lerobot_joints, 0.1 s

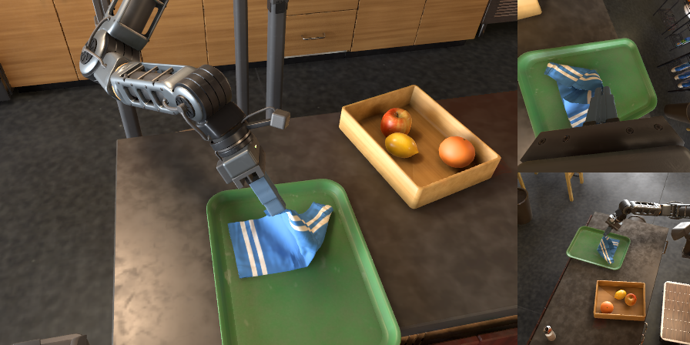R joints 67 46 -77 109 55 -74 132, 884 -41 137, 50 38 -78, 86 -32 40, 2. Torso joints 477. Camera 1357 -230 750, -65 22 -72, 31 95 0
{"j1.pos": 67.0, "j2.pos": 46.2, "j3.pos": -76.6, "j4.pos": 108.6, "j5.pos": 55.3, "j6.pos": -73.7, "j7.pos": 131.7, "grip.pos": 2, "t1.pos": 477.2}

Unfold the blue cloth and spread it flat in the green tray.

{"j1.pos": 62.0, "j2.pos": 50.3, "j3.pos": -76.2, "j4.pos": 105.9, "j5.pos": 55.3, "j6.pos": -73.2, "j7.pos": 126.2, "grip.pos": 0, "t1.pos": 477.3}
